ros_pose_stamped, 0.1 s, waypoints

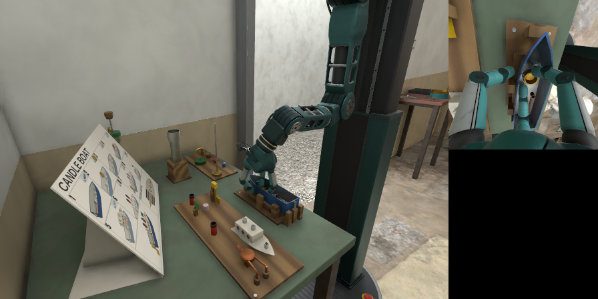R 357 -47 56, -11 -13 -98, -91 41 5, 35, tips 0 -26 152, 22 13 152, -22 13 153. Base. Camera 811 435 460, -52 -77 -38, -82 57 -3
pose: {position: {x: 0.3571, y: -0.0465, z: 0.0564}, orientation: {x: 0.545, y: -0.834, z: 0.026, w: 0.084}}
gripper: {position: 0.0352}
thumb: {thumb_x: 0.0000, thumb_y: -0.0262, thumb_z: 0.1523}
index: {index_x: 0.0221, index_y: 0.0128, index_z: 0.1524}
middle: {middle_x: -0.0224, middle_y: 0.0130, middle_z: 0.1526}
base: {forward: 0.0000, left: 0.0000, turn_left: 0.000}

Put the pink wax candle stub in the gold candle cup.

pose: {position: {x: 0.3607, y: -0.0470, z: 0.0795}, orientation: {x: 0.545, y: -0.834, z: 0.026, w: 0.084}}
gripper: {position: 0.0372}
index: {index_x: 0.0227, index_y: 0.0133, index_z: 0.1525}
middle: {middle_x: -0.0237, middle_y: 0.0135, middle_z: 0.1527}
base: {forward: 0.0004, left: 0.0000, turn_left: 0.000}
